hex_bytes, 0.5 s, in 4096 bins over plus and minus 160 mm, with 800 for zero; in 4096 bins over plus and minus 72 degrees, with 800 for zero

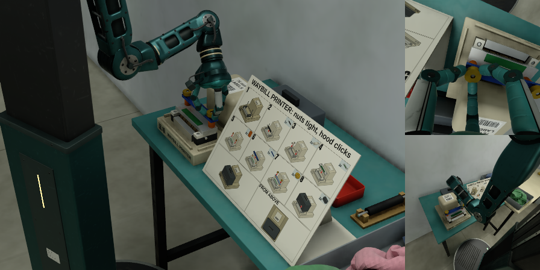R 29 861 1420, -1 100 0, -32 0 95, 24, tips 0 -21 152, 19 11 152, -16 9 152. Base. Camera 994, 0 55 83, 100 0 0

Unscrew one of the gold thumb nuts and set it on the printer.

80C7FF7FC8028061EDEF980081B7F87DB7E67E88317EA7EF800800800
